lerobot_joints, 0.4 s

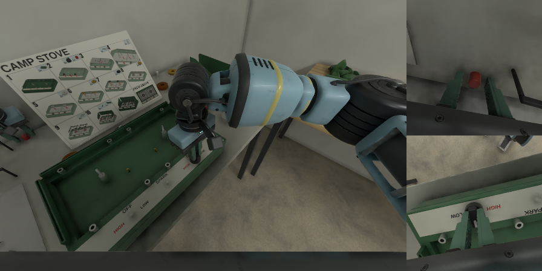R joints 114 10 -87 97 -90 93 -141, 433 23 957, -1 0 -100, -74 67 1, 11. L joints 103 62 -85 48 80 -66 37, 569 683 877, 22 22 -95, -74 67 -2, 36. Torso joints 419. Base. Head 0 49. Camera 183 -1 1323, 66 0 -75, 0 -100 0
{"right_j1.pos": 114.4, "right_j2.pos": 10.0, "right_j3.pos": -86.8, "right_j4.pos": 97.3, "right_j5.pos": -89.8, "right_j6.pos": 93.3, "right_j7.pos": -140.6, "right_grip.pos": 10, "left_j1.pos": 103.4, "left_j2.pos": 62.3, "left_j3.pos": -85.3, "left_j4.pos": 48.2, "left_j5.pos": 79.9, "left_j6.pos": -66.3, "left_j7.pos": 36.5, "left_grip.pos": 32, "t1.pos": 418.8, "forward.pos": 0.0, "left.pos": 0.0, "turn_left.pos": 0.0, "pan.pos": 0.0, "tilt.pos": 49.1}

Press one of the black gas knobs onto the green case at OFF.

{"right_j1.pos": 114.6, "right_j2.pos": 9.9, "right_j3.pos": -86.7, "right_j4.pos": 97.1, "right_j5.pos": -89.0, "right_j6.pos": 93.7, "right_j7.pos": -140.5, "right_grip.pos": 0, "left_j1.pos": 103.7, "left_j2.pos": 62.5, "left_j3.pos": -85.3, "left_j4.pos": 48.3, "left_j5.pos": 79.8, "left_j6.pos": -66.5, "left_j7.pos": 36.5, "left_grip.pos": 32, "t1.pos": 418.1, "forward.pos": 0.0, "left.pos": -0.2, "turn_left.pos": 0.0, "pan.pos": 0.2, "tilt.pos": 49.1}
